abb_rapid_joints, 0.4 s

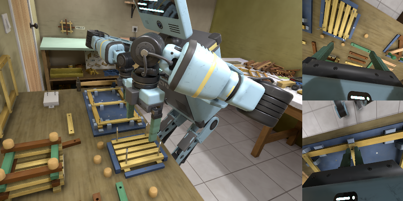R joints 134 31 -96 136 -81 82 -66, 319 -94 59, -4 0 -100, 17 98 -1, 13. L joints 145 57 -90 100 105 -106 45, 500 329 209, 0 0 -100, 0 100 0, 110. Torso joints 314. Base. Camera 742 682 505, -54 -71 -45, -82 56 11
T_ROB_R: MoveAbsJ [134.0,31.0,-95.9,136.2,-81.4,82.4,-66.0], vmax, fine, tool0;
T_ROB_R: g_MoveTo 12.5;
T_ROB_L: MoveAbsJ [145.2,57.0,-89.8,99.6,105.1,-106.0,44.8], vmax, fine, tool0;
T_ROB_L: g_MoveTo 110.0;
Set_torso [313.6];
Set_base [0.0,0.0,0.0];

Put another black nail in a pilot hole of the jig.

T_ROB_R: MoveAbsJ [134.5,31.3,-95.2,136.2,-80.3,82.9,-66.3], vmax, fine, tool0;
T_ROB_R: g_MoveTo 15.5;
Set_base [0.2,-0.1,0.0];
